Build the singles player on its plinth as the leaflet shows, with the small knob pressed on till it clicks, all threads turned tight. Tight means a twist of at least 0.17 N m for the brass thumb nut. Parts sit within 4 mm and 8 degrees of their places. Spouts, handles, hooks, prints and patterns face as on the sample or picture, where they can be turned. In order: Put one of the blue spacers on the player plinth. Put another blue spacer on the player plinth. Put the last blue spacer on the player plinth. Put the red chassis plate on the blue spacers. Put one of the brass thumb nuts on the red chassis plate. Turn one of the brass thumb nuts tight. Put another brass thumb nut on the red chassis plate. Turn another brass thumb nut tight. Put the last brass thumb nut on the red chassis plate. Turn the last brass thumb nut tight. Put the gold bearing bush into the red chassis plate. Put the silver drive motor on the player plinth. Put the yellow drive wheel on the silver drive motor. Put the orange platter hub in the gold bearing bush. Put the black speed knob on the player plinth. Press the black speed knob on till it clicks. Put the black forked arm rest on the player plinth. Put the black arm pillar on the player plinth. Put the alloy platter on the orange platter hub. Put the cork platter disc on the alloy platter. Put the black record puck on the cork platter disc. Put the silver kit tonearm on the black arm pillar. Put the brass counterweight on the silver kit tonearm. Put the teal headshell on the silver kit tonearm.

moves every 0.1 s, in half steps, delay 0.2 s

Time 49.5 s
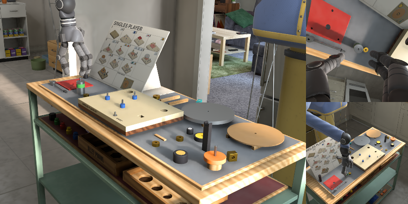C519 R423593613511599494584488447071t500453676i515546678m485546678e480474699

R489498518500538500500
R489496518498538500500
R489498518498538500500
R488496516498536500500
R489498518498536498500
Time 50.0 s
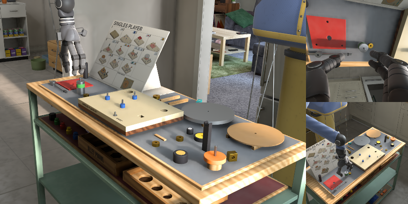C519 R419593618508599490560487421071t500453676i515546678m485546678e481477707

R490496516498538500500
R488498516500538500500
R489496518500538500500e502504510
R490496516498536500500
R490496516498536500500
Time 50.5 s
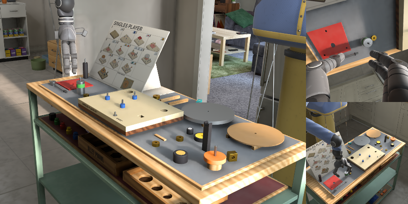C519 R415594623505599486528486405071t500453676i515546678m485546678e482480713

R489498518498538500500
R489498518498538502500
R490496516498536502500
R490498516498536500500
R490498516498538500500
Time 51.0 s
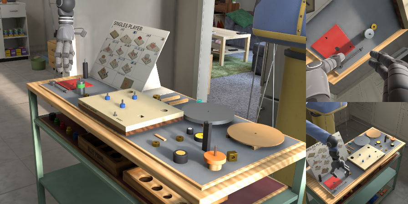C519 R411594627499599484493484402071t500453676i515546678m485546678e484481719

R488500516498538502500
R489500518500536502500e503508506
R489502518500536500500e502504502
R488502516498538502500
R490504516498538502500
